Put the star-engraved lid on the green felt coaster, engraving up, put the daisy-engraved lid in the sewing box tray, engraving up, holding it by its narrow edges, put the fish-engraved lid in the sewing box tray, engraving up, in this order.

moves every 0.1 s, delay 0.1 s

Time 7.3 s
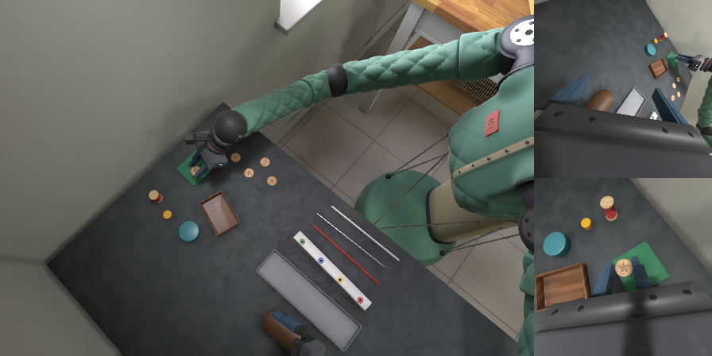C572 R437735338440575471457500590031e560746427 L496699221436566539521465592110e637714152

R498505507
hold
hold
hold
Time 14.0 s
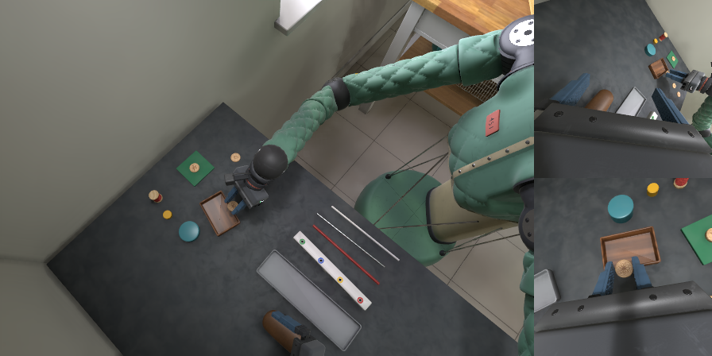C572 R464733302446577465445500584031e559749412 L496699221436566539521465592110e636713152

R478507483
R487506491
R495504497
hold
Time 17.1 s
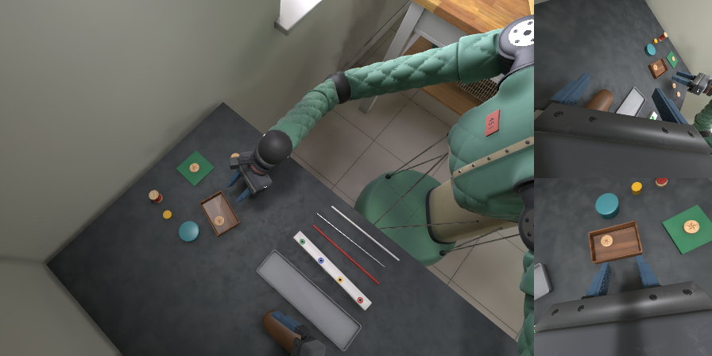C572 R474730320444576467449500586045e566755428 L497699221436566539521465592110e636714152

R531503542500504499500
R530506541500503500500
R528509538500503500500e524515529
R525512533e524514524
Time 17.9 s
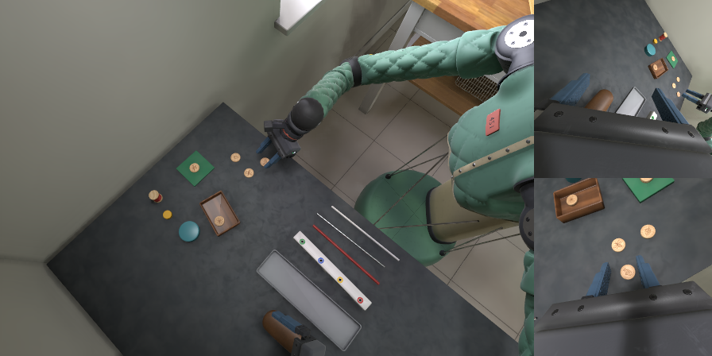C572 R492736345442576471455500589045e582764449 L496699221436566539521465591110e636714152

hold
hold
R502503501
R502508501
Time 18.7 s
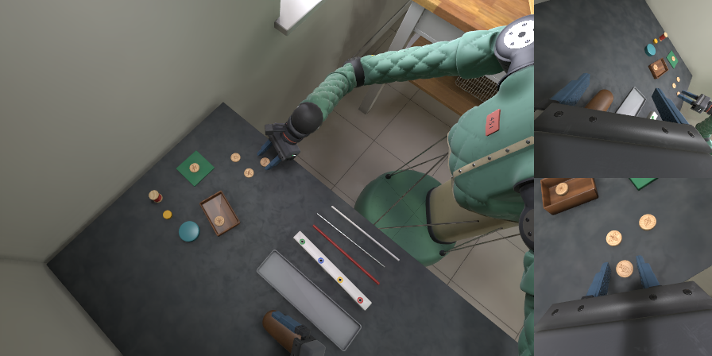C572 R492743345442576471455500589045e585767450 L496699221436566539521465592110e636714152

hold
hold
R501499501500500500483
hold
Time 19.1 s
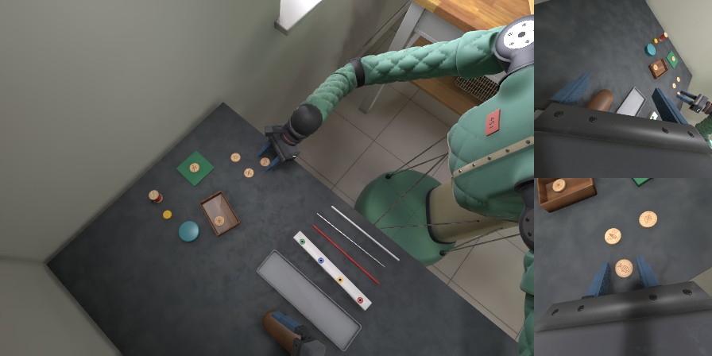C572 R492744345442576471455500589044e586767450 L496699221436566539521465592110e636714152

hold
R501498500
hold
hold
hold
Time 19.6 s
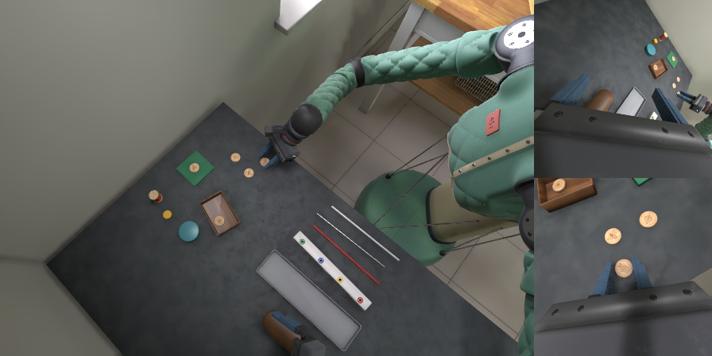C572 R492744345442576471455500589031e585767450 L496699221436566539521465592110e636714152

R501492501
R500484500
R494479493500499500500
R486478484500498500500
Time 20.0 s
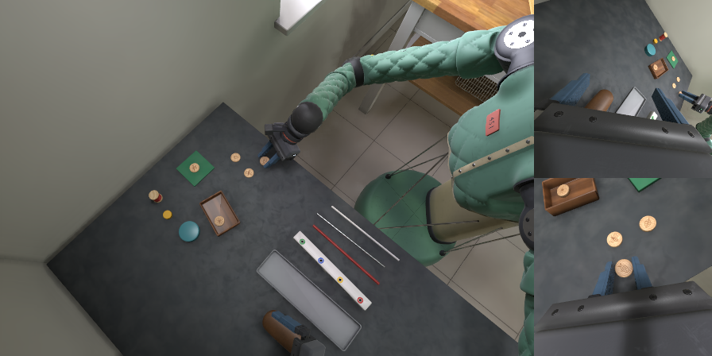C572 R491739344442576471455500589031e582764449 L497699221436566539521465592110e636714152

R476481474500497500500
R468484466500497500500e470485463
R466488463500496500500e471485460
R465491461500495500500
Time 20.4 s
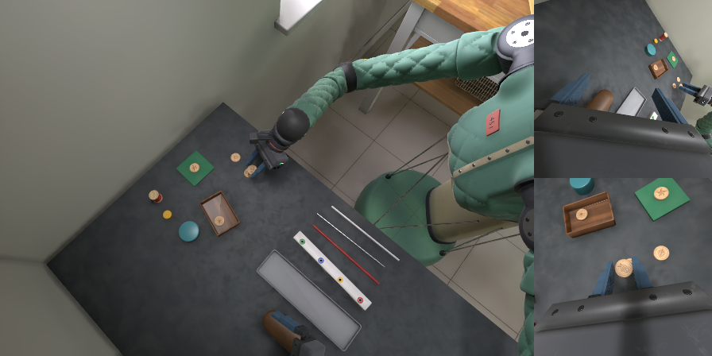C572 R479733331444577468451500587031e571758435 L496699221436566539521465592110e636714152

R465494462500495501500
R465497463500496501500
R467502465500497501500
R472506469499497501500
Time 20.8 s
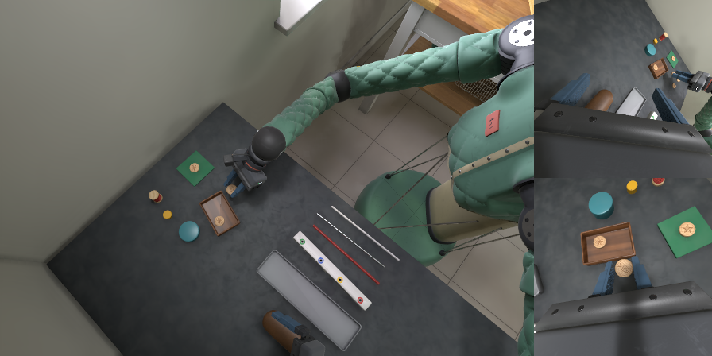C572 R464733314446577465445500584031e561750421 L496699221436566539521465592110e636714152

R481507480
R490507490e498500483
R496504497
hold
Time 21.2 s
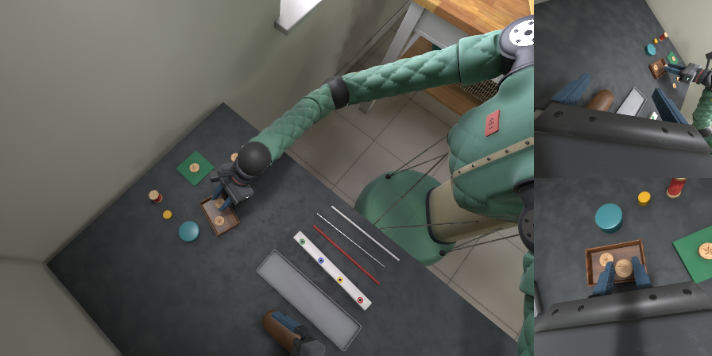C572 R458736308447576464444500583031e560749415 L496699221436566539521465592110e637713152

R501499501500500500500
hold
hold
R501503501
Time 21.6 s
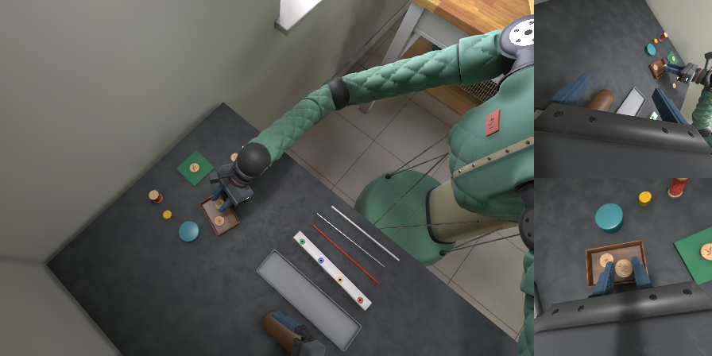C572 R458736308447576464444500583031e560749415 L496699221436566539521465592110e637713152

R501507501
R501512501
R501513501
R501511501
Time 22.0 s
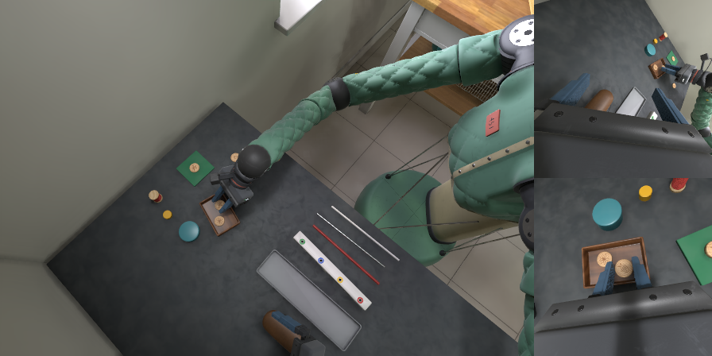C572 R458741308447577464444500583031e561752416 L496699221436566539521465592110e636713152

R501505501
hold
R502499500500500500507
hold
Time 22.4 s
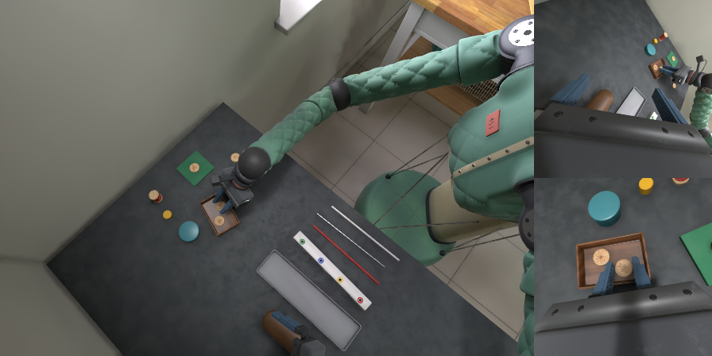C572 R458743308447576464444500583037e562752416 L496699221436566539521465592110e637713152

hold
hold
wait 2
R501486501
R501473502500500500540
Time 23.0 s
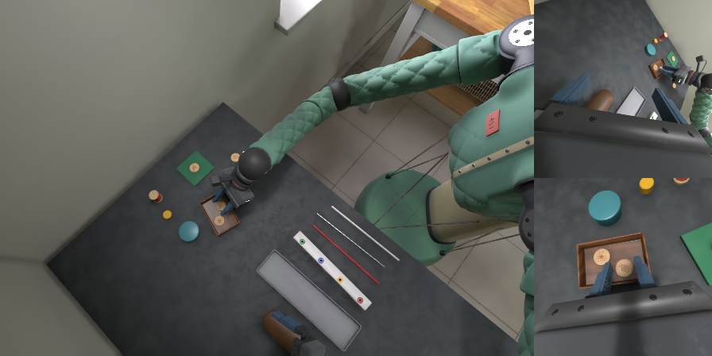C572 R458742308447577464444500583038e561752416 L496699221436566539521465592110e637713152

R505465504500500500540
R511465507500500500540e493490499
R518462511500500501540e495493503
R522461515500500500536e496492507
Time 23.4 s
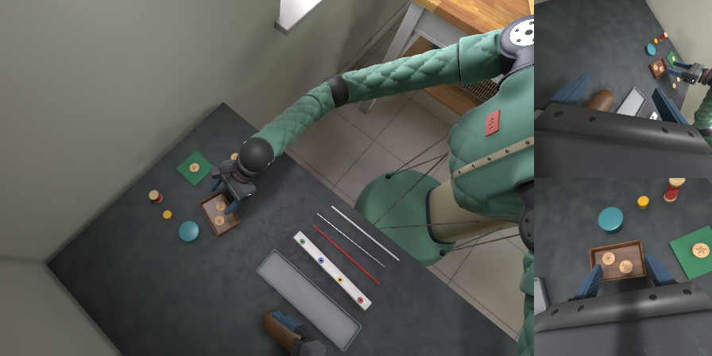C572 R462727311446576464444500583093e559747417 L496699221436566539521465591110e636714152

R522465515e496491508
R520470514e497492506
R514478510
R508485505
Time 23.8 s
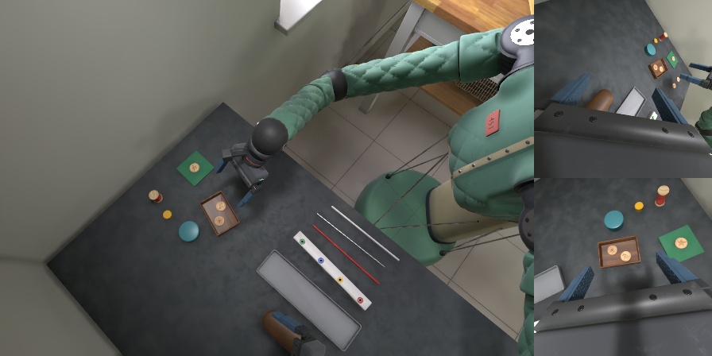C572 R470715316447576464444500583110e558744422 L497699221436566539521465592110e637713152

R504492502
hold
hold
hold
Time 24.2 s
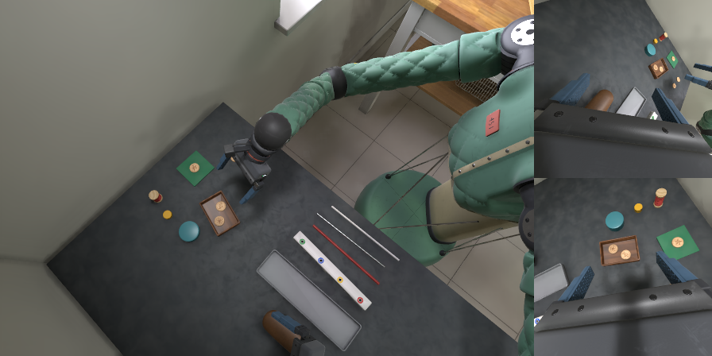C572 R470713316447577464444500583110e557743422 L496699221436566539521465591110e636713152

hold
hold
hold
hold
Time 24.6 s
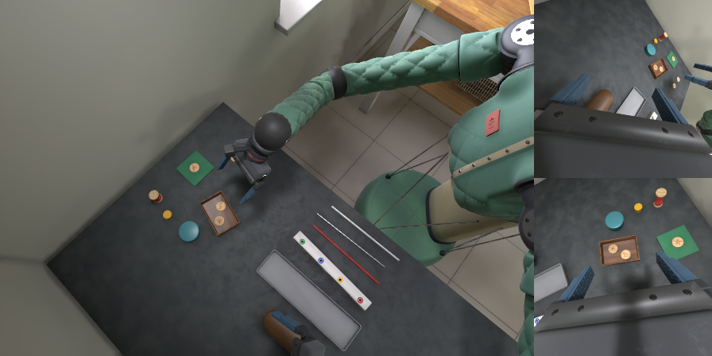C572 R470713316447577464444500583110e557743422 L496699221436566539521465592110e636713152

hold
hold
hold
hold
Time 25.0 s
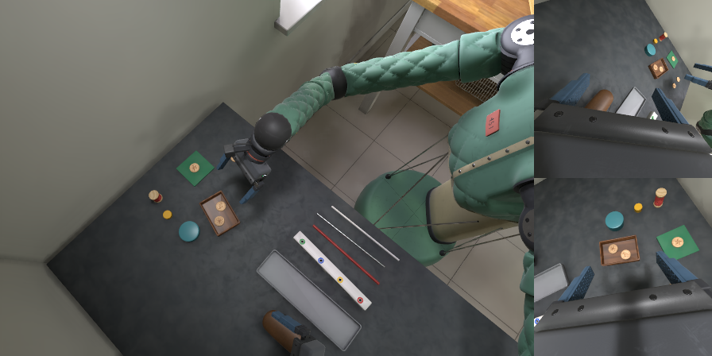C572 R470713316447577464444500583110e557743422 L496699221436566539521465592110e636713152

done
